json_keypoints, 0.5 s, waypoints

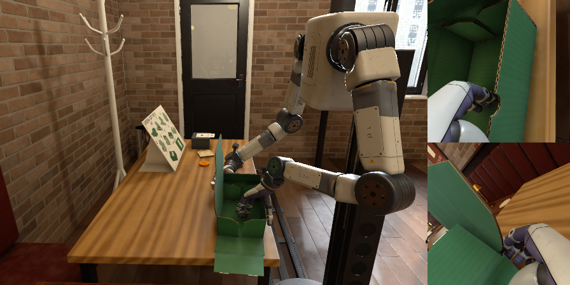R 378 -94 866, -34 91 -22, 93 36 5, 67, tips 15 6 124, 21 88 125, 4 89 125, -12 89 122, -27 89 109. L 282 77 828, 5 31 -95, -66 72 21, 96, tips 15 8 123, 21 -106 124, 4 -106 125, -12 -106 122, -29 -104 102. Base. Camera 416 941 1413, 2 -94 -33, -100 -2 0
{"right": {"points": [418.7, -203.3, 892.3, 337.0, -109.4, 863.5, 418.4, -78.0, 867.7], "thumb": [15.0, 6.1, 124.3], "index": [20.9, 87.9, 124.6], "middle": [4.4, 88.9, 124.9], "ring": [-12.2, 89.3, 121.6], "little": [-27.0, 88.6, 108.9]}, "left": {"points": [276.2, 39.2, 941.8, 243.3, 118.5, 839.8, 320.1, 34.9, 816.0], "thumb": [15.4, 7.9, 123.2], "index": [20.6, -106.5, 123.9], "middle": [4.2, -106.4, 125.0], "ring": [-12.1, -106.4, 121.8], "little": [-28.5, -104.4, 102.2]}, "base": [0.0, 0.0, 0.000]}

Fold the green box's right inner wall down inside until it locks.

{"right": {"points": [414.9, -204.0, 892.0, 330.4, -111.3, 863.0, 417.6, -77.6, 867.5], "thumb": [15.8, 2.6, 124.5], "index": [20.9, 90.9, 125.1], "middle": [4.4, 90.9, 124.9], "ring": [-12.3, 88.8, 121.6], "little": [-27.1, 90.7, 108.7]}, "left": {"points": [274.9, 41.2, 924.1, 241.9, 120.6, 822.2, 318.6, 37.0, 798.2], "thumb": [15.4, 7.3, 124.0], "index": [20.7, -106.4, 124.1], "middle": [4.1, -106.8, 125.3], "ring": [-12.0, -106.6, 121.7], "little": [-28.4, -104.6, 102.4]}, "base": [-0.1, -0.2, 0.000]}
